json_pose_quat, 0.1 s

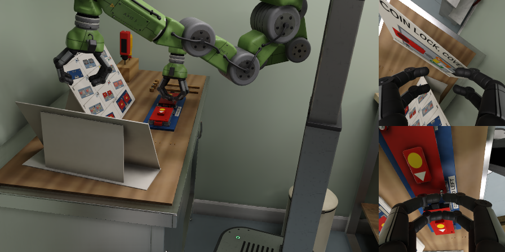R 450 46 55, 0 21 -98, -100 -2 0, 3, tips 18 -10 131, 18 9 131, -18 6 130, -18 -6 130. L 522 559 265, 11 9 -99, 75 65 14, 45, tips 18 31 131, 18 -30 131, -18 -30 131, -18 29 130. Base. Camera -54 1448 621, 26 -87 -41, -95 -32 6
{"right": {"position": [0.450, 0.046, 0.055], "rotation": [0.075, -0.711, 0.695, 0.073], "gripper": 0.003, "thumb": [0.018, -0.010, 0.131], "index": [0.018, 0.009, 0.131], "middle": [-0.018, 0.006, 0.130], "ring": [-0.018, -0.006, 0.130]}, "left": {"position": [0.522, 0.559, 0.265], "rotation": [0.031, 0.413, 0.908, 0.063], "gripper": 0.045, "thumb": [0.018, 0.031, 0.131], "index": [0.018, -0.030, 0.131], "middle": [-0.018, -0.030, 0.131], "ring": [-0.018, 0.029, 0.130]}, "base": [0.000, 0.000, 0.000]}

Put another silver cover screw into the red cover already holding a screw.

{"right": {"position": [0.450, 0.046, 0.052], "gripper": 0.000, "thumb": [0.018, -0.005, 0.128], "index": [0.018, 0.002, 0.127], "middle": [-0.018, 0.002, 0.127], "ring": [-0.018, -0.001, 0.128]}, "left": {"rotation": [0.031, 0.414, 0.908, 0.062], "thumb": [0.018, 0.030, 0.131], "middle": [-0.018, -0.029, 0.130]}}
